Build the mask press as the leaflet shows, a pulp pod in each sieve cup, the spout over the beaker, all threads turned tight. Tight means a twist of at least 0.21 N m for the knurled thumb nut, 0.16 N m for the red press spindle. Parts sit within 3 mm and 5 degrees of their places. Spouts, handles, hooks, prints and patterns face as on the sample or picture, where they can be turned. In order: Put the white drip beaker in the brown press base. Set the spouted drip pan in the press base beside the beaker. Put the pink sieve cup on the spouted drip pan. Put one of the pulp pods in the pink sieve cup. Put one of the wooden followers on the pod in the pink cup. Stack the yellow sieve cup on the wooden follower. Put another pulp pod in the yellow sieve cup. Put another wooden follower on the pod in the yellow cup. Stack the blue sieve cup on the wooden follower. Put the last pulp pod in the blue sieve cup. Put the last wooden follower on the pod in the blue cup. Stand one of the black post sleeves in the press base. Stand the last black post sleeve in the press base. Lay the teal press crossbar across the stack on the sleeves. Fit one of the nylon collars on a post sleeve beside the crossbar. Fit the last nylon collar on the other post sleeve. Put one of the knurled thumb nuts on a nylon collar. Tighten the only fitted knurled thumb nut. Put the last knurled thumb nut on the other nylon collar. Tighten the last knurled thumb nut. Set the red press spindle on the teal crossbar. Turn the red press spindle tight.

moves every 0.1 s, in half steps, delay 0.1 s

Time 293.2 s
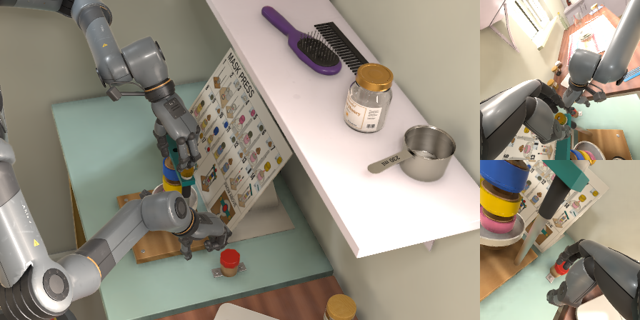C543 R506817515500600500583500556054t516511623i527582625m506582624r487540567e436746427 L483769534501600500424501565036t516480624i526428625m506428625r487460564e420731627

R578508520501488498500 L409550496500468500500t500499500
R549518513501492498500 L418560495500470500500
R520522504 L426568496500470500500
R503518499 L438578499500472500500
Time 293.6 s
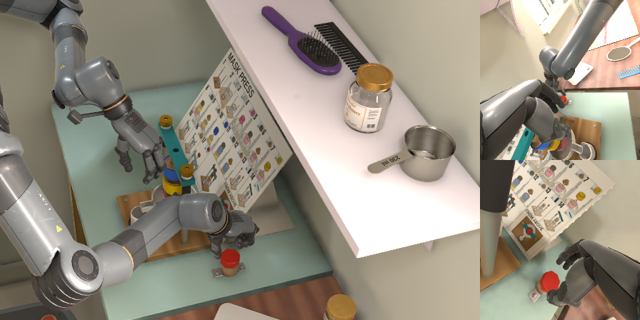C543 R519819519500600500579500562054t516511623i527582625m506582624r487540567e447745435 L467778533500600500412500548035t517479624i526428625m506428625r487460566e410743628

L448588501500474500500e451548487
L456598502502474501500e452544485
L462602504502474501500e451542483
L464598505500476500500e450538480
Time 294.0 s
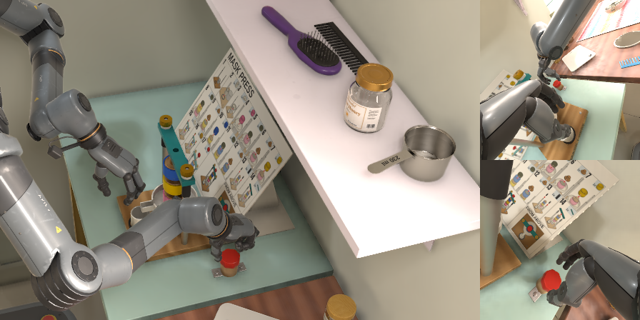C543 R519822518500600500579500562054t516511623i527582625m506582624r487540567e447746436 L455797534500600501404500529034t517479624i526428625m506428625r487460566e399753625

L466590504500478500500e454534481
L473570502500484500500e465526484
L482548502500490500500e478516489
L493524501500494500500
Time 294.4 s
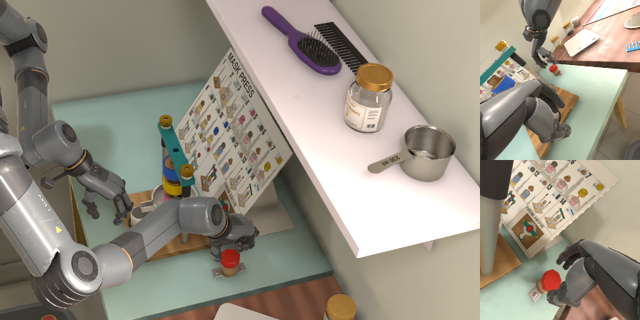C543 R519822518500600500579499562054t516511623i527582625m506582624r487540567e447746436 L448817534500600501401500513034t517479624i526428625m506428625r487460566e390761621

hold
hold
L500500500
R499502502
R499510502
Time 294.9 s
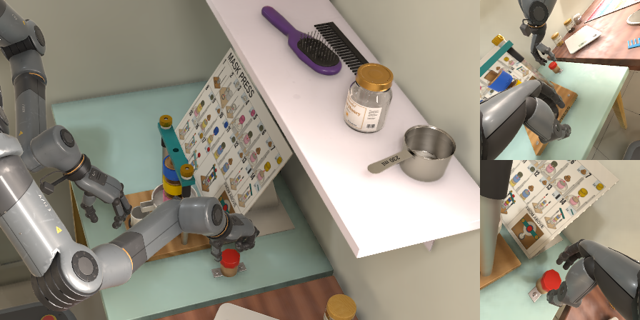C543 R519822519500600500579500562054t516511623i527582625m506582624r487540567e447746436 L447819535500600501401500511034t517479624i526428625m506428625r487460566e388762621

R500518500
R500522500
R500524500
R500524500
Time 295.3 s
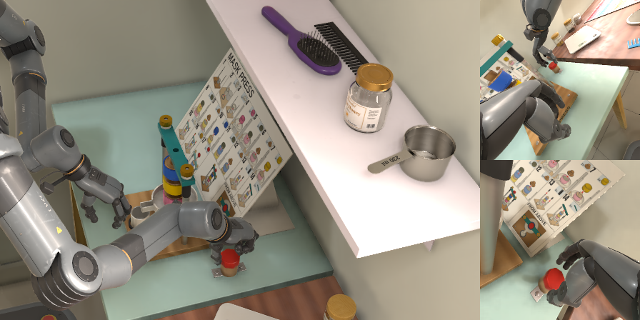C543 R519826519500600500579500562054t516511623i527582625m506582624r487540567e447748438 L447819535500600501401500512034t517479624i526428625m506428625r487460566e388762621

R499520502
R500512500
hold
hold
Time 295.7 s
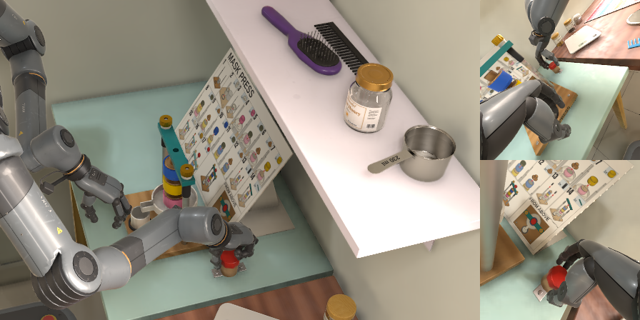C543 R519829519500600500579500562054t516511623i527582625m506582624r487540567e446750439 L447819535500600501401500512034t517479624i526428625m506428625r487460566e388762621

hold
Rt501507500i499494500m500495500
Rt501512500i499489500m500489500
Rt501505500i500498500m500499500
Rt501512498i500495499m500496499r500500498
Rt501520496i499492499m500492498r500500497
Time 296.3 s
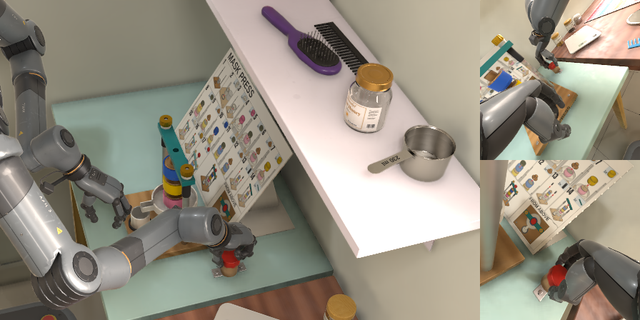C543 R519829519500600500579500562040t517518623i526575625m506575624r487540567e446750439 L447819535500600501401500512034t517479624i526428625m506428625r487460566e388762621

Rt502526494i499487498m500488497
Rr500500497
Rt503525493i499487497m500488497r500500497
R500490500
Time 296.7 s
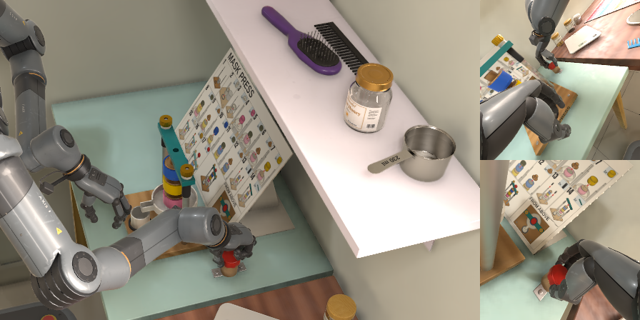C543 R519829519500600500579500562036t517522623i526574625m506574624r487540564e446750439 L447819535500600501401500512034t517479624i526428625m506428625r487460566e388762621

R500472500i499487497r500500497
R501448503
R500424506
R496410522r500501497
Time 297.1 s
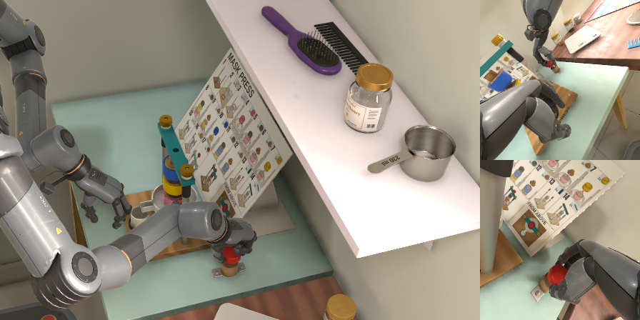C543 R519825519500600500579500562035t517522623i526574624m506574624r487540561e447747437 L447819535500600501401500512034t517479624i526428625m506428625r487460566e388762621

R490408541e526468495
R487410555499500502500
R485412559
R484414562t503524494r500501499
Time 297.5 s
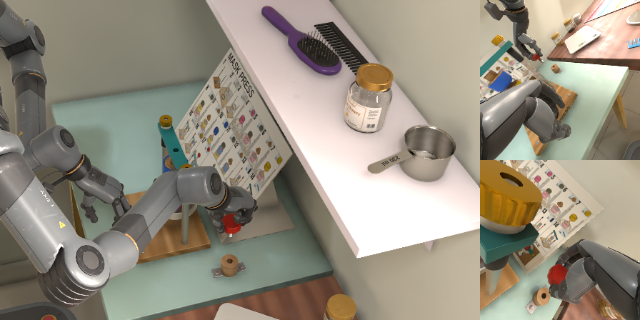C543 R518807525501600500579499562035t517522623i526574624m506574624r487541557e451741436 L447819535500600501401500512034t517479624i526428625m506428625r487460566e388762621

R486414563
R483414560
R475418557
R464424552t503523494i499488498m500489497r500501500
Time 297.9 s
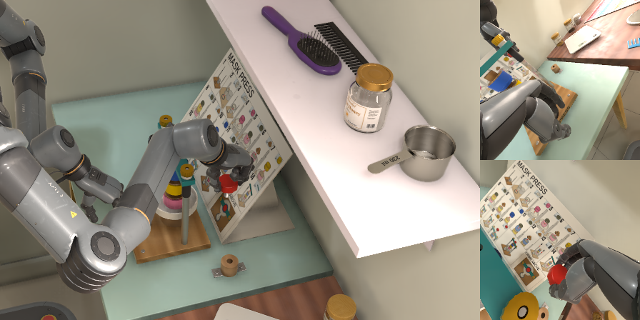C543 R514786540500600500579500562036t517522623i526574624m506574624r486542556e458739442 L447819535500600501401500512034t517479624i526428625m506428625r487460566e388762621

R449432546
R433442538t503522494m500490497
R419450530e510498517
R417458525e509500514
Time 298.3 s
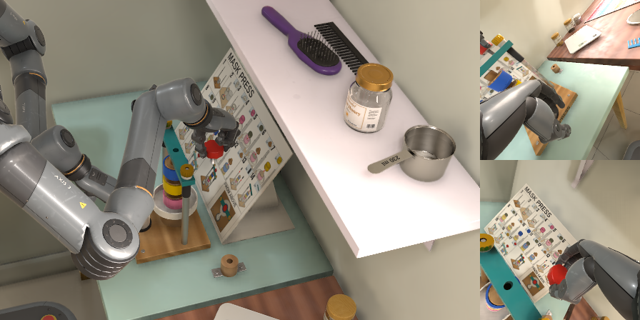C543 R504771550500600500579500562036t517522623i526574625m506574624r486543556e462738447 L447819535500600501401500512034t517479624i526428625m506428625r487460566e388762621

R423466521e506504517
R439480517e504506517
R464496509
R483512504
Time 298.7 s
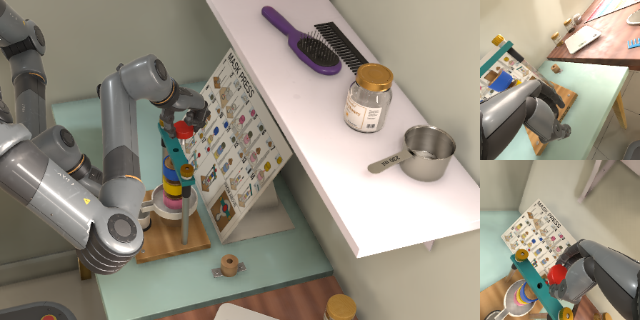C543 R488764554500600501579500562036t517522623i526574625m506574624r486543556e463739451 L447819535500600501401500512034t517479624i526428625m506428625r487460566e388762621

R493518501
R498516499
hold
hold
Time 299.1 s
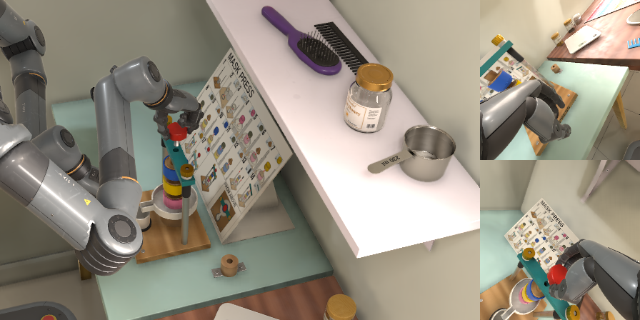C543 R485767555500600500579500562036t517522623i526574625m506574624r486543556e462740451 L447819535500600501401500512034t517479624i526428625m506428625r487460566e388762621

hold
R500500500
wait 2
R498502499501500498500
R494506498501500496500
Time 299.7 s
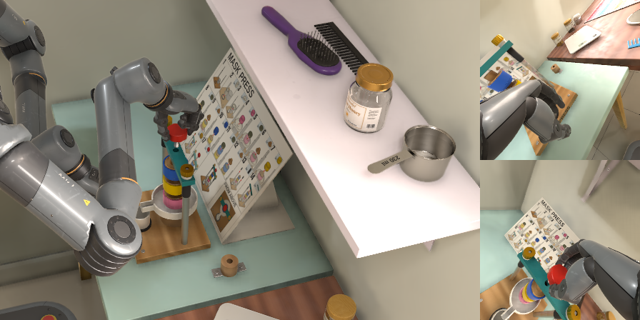C543 R485767555500600500579500562036t517522623i526574625m506574624r486543556e462740451 L447819535500600501401500512034t517479624i526428625m506428625r487460566e388762621

R494508498501500496500
R496508499501500496500
R498508499
R500508500
